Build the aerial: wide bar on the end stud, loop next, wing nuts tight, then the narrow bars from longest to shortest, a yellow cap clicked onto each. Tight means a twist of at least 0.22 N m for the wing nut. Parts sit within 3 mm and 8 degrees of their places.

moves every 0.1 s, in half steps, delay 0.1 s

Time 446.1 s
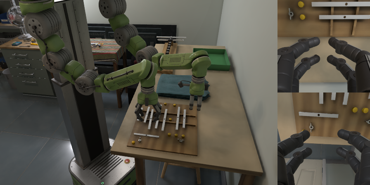C533 R502662448500600500599500486047t518469647i518532647m482531646r482469647e434623472 L562662465500600501525499597014t518515647i518485646m482486646r482514646e506613518

B501476482
B501482486
B500488491
B500494495
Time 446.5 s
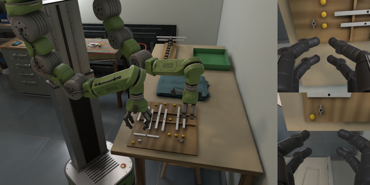C533 R492662437500600500598500481047t518469647i518532647m482531646r482469647e423623463 L552662451500600500530499595014t518515647i518485646m482486646r482514646e498613505

hold
hold
hold
hold
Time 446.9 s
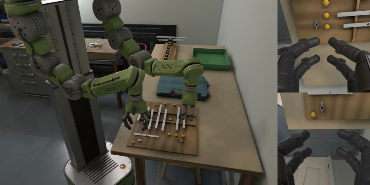C533 R491662436500600500598500480047t518469647i518532647m482531646r482469647e422623461 L552662450500600500531500595014t518515647i518485646m482486646r482514646e497613503

hold
hold
hold
hold
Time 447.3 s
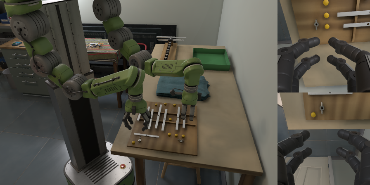C533 R491662436500600500598500480047t518469647i518532647m482531646r482469647e422623461 L552662450500600500531500595014t518515647i518485646m482486646r482514646e497613503

hold
L491526496
L482560490500498500500
L474594485
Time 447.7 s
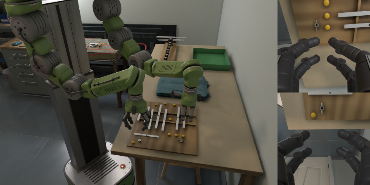C533 R491662436500600500598500480047t518469647i518532647m482531646r482469647e422623461 L551666449500600500531500595014t518515647i518485646m482486646r482514646e497613503

L471612481498498499500
L473616482498498499500
L480602490
L490572494
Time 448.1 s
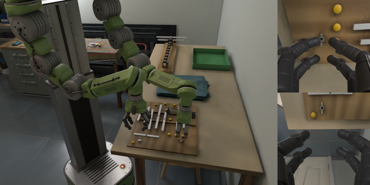C533 R491662436500600500598500480047t518469647i518532647m482531646r482469647e422623461 L546688446499600501529499596014t518515647i518485646m482486646r482514646e494617502

L494546500
L497520501
L497506503498498499500
hold
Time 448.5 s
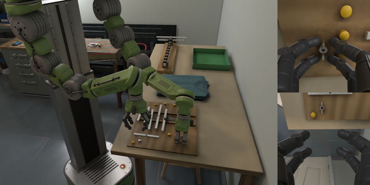C533 R491662436500600500598500480047t518469647i518532647m482531646r482469647e422623461 L545697445500600500529500596014t518515647i518485646m482486646r482514646e494616501

hold
Rt500503500i500497500m500497500r500503500 Lt500497500i500502500m500502500r500498500
R497496501t500509500i500492500m500492500r500509500 Lt500494500i500505500m500504500r500496500
Rt500512500i500488500m500488500r500513500
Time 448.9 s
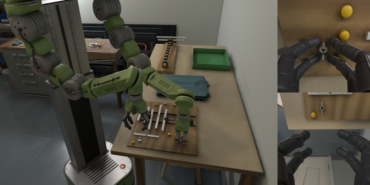C533 R491662436500600500598500480044t518470647i518531647m482530646r482470647e422623461 L545697445500600500528500596012t518514647i518486646m482486646r482514646e494616501

R497496501t500513500i500488500m500488500r500513500 L497498501t500494500i500505500m500504500r500496500
R497496501t500511500i500488500m500488500r500512500 Lt500494500i500505500m500504500r500496500
R497494501t500506500i500495500m500495500r500506500 Li500505500m500504500r500496500
Rt500504500i500495500m500495500r500505500 Lt500500499i500500499m500504500r500496500
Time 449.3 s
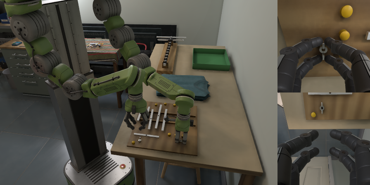C533 R491661436500600500598500480016t518485647i518517647m482517647r482485647e422622461 L545697445500600500528500596001t518507647i518490647m482491646r482509646e494616501

R497496501t500502499i500497499m500497499r500504498 L497494501t500498499i500503499m500501500
Rt500506497i500492497m500492497r500509496 L497476501t500493497i500508497m500505498r500495498
R499502502t500501500i500499500m500499500r500502500 L500452504500496500500t500490496i500512495m500509495r500491495
R499522508t500503499i500496499m500496499r500504499 L512430524500476500500i500513495m500510495r500491495
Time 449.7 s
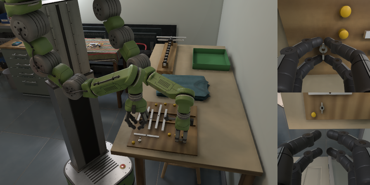C533 R491661436500600500598500480005t518490645i518511645m482511645r482491645e422622461 L545694445500600500528500596000t518507647i518491647m482492647r482507647e494617501

R498548514t500505499i500493498m500493498r500507498 L526418548500452500500t500491496i500514494m500511495r500490495
R499578523t500498501i500500501m500501501r500497501 L537412563500432500500t500490495i500515493m500511495r500490495
R500594530 L542414572502422501500t500489495i500515493r500489495
R500586526i500504502 L544418572502420501500
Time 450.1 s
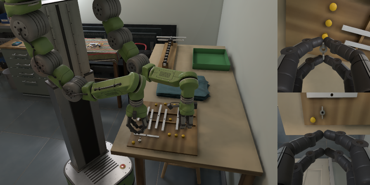C533 R491670439500600500598501480000t518493645i518508645m482508645r482494645e420626463 L550680453500600499499501600000t519506647i518491647m482494646r482506645e494619507

R500562520 L541424569501426503500
R500532511 L532440554501442503500
L521456537502458501500
L509476519502476501500
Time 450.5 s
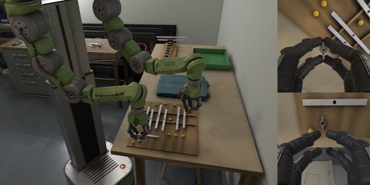C533 R492684443500600500598500480007t518488647i518512646m482512646r482489647e418629465 L559664467500600499448501585000t519506647i518491647m482494646r482506645e497618513

Lt499493497i500511495m500506497r500494498
hold
L497498501i500512495
R497502503 Lt500492497
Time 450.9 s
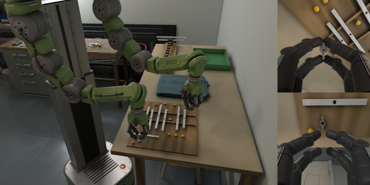C533 R492684443500600500598500480007t518488647i518512646m482512646r482488647e418629465 L560662469500600499442500582000t519506647i518491647m482493646r482507646e498618513

R498512516500502500500
R501524529498504499500
R501536529
R500544522
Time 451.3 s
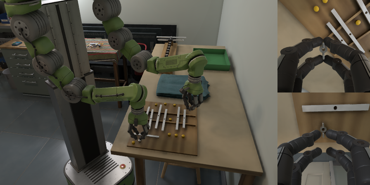C533 R493688447500600499598500478007t518488647i518512646m482512646r482488647e418630466 L560662469500600499442500582000t519506647i518491647m482493646r482507646e499618513

R498540510
R498530504
R497514501
hold
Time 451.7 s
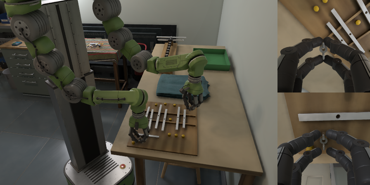C533 R493695449500600499598500478008t518488647i518512646m482512646r482488647e417631467 L560662469500600499442500582000t519506647i518491647m482493646r482507646e498618513

hold
hold
R498500499t500505500i500495500m500495500r500505500 L497496501
R498500499
Rt500505500i500495500r500505500 L497494501
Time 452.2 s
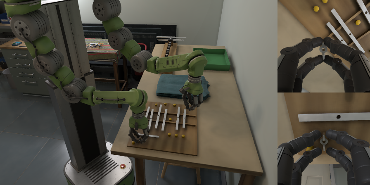C533 R493696449500600499598500478006t518489647i518511647m482511647r482489647e417631467 L560662469500600499442500582000t519506647i518491647m482493646r482507646e499617513

Rt500501500i500499500r500502500
Rt500504498i500494498m500495498r500505498 L497494501
Rt500507496i500489495m500490495r500510495
Rt500510495i500486493m500486493r500514493 L498494499
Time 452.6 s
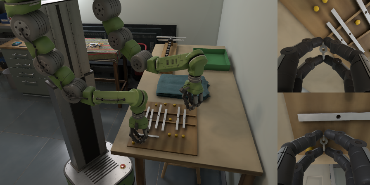C533 R493696449500600499598500478001t518492647i518509647m482509647r482492647e417631467 L560662469500600499442500582000t519506647i518491647m482493646r482507646e499617513

R497494501m500487494 L494496498500498500500
R497472501 L476498490502484501500
R498442499500498500500 L458502480503470499500
R496408498500486500500m500488495 L452502476501464498500
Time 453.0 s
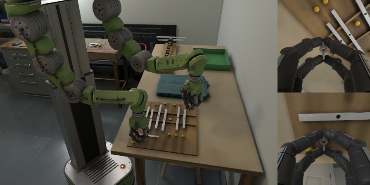C533 R493694449500600499598500478000t518493646i518508646m482507646r482493646e417631467 L559661468499600500439500579000t519506647i518491647m482493646r482507646e498617513

R496388498500470500500 L455502479500466500500t499491496i501513494m501506498r501493497
R497396501501444503500 L470500488500478500500t499490495i501515493m501508497r501491496
R500418500501422503500 Lt499491496i501513494m501506498r501493497
R500440500501412503500 Lt499492496m501506497r501494497
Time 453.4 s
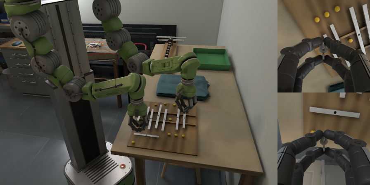C533 R492674449501600500600499500000t518493646i518508646m482507646r482493646e418628467 L550662464500600500423500564000t519506647i518491647m482493646r482506646e493620512

R500454500501416503500 Lm501506497r501494497
R497468501499432502500 L497498501i501513494m501506497r501494497
R497476501499452502500
R496486500500474500500 L496498500500500500500
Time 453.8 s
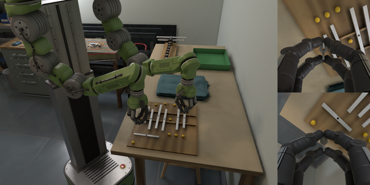C533 R493664449500600500584500554000t518493646i518508646m482507646r482493646e420623466 L551662464500600500423500563000t518506647i518491647m482493646r482506646e493620512

R498494499500492500500
hold
hold
R497498501
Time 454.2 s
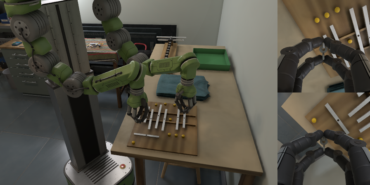C533 R493662448500600500578500563000t518493646i518508646m482507646r482493646e421622466 L550662464500600500423500563000t518506647i518491647m482493646r482506646e493620512

hold
B500501501
B500504504
B499510508
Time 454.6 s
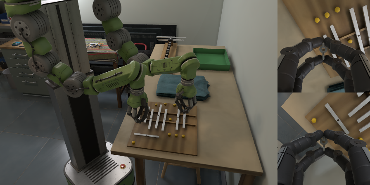C533 R493662449500600500578500563000t518493646i518508646m482507646r482493646e421622466 L551662464500600500423500563000t518506647i518491647m482493646r482506646e493620512

B499515512
B499520517
B499525521
B498531525
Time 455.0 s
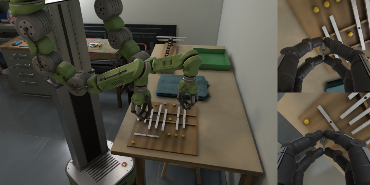C533 R498662455500600500576500565000t518493646i518508646m482507646r482493646e426622471 L556662472500600500421500561000t518506647i518491647m482493646r482506646e497620519

B497536529
B496539533
B496543537
B496547540
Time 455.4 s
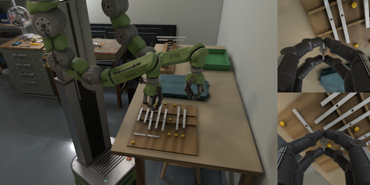C533 R513663474500600500570500571000t518493646i518508646m482507646r482493646e440622483 L569662496500600500416500554000t518506647i518491647m482493646r482506646e507620537

B496552543
B495555545
B494558548
B494560551
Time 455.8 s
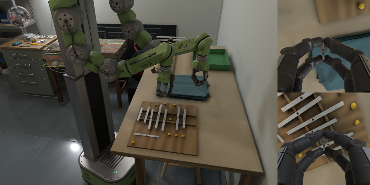C533 R529662499500600500562500578000t518493646i518508646m482507646r482493646e458622504 L582662527500600500411500545000t518506647i518491647m482493646r482506646e518620565

B494563553
B494564554
B493566555
B493567557
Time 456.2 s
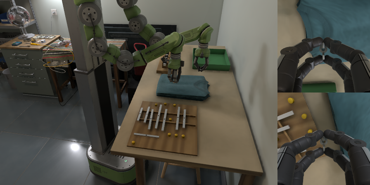C533 R549662543500600500549500587000t518493646i518508646m482507646r482493646e476622532 L597662579500600500404500530000t518506647i518491647m482493646r482506646e526620602

B493568557
B493569558
B493569558
B493568557
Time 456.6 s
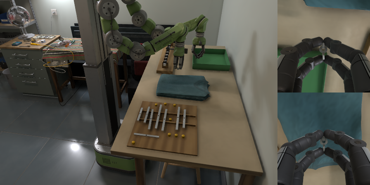C533 R562663588500600500534500594000t518493646i518508646m482507646r482493646e491622565 L603662631500600500401500514000t518506647i518491647m482493646r482506646e529620642

B493566556
B493566555
B493564554
B494562552
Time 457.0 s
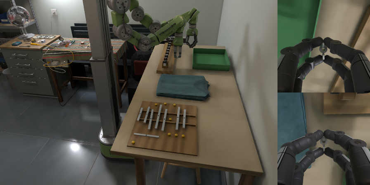C533 R566663629500600500520500598000t518493646i518508646m482507646r482493646e501622601 L601662678500600500400500499000t518506647i518491647m482493646r482506646e525620683

B494559550
B495556547
B495553545
B496550542
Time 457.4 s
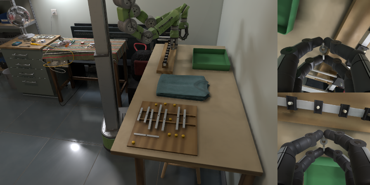C533 R564663676500600500503500600000t518493646i518508646m482507646r482493646e504622633 L590662730500600500402500483000t518506647i518491647m482493646r482506646e516620718

B496546539
B497542535
B497537531
B497533528
